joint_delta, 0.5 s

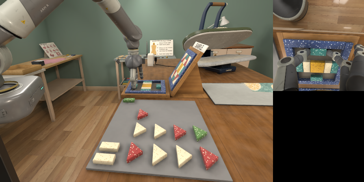R joints -7 44 26 89 -39 60 -40, 613 260 38, 0 0 -100, 42 91 0, 52, tips 0 -39 176, 30 116 164, 0 37 178, -30 117 164. Torso joints 790. Base. Camera 365 -609 340, 26 89 -36, 95 -30 -4

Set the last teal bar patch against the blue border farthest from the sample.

R500500500500500499500503t500498500i500500500m500502500r500500500 B500500500
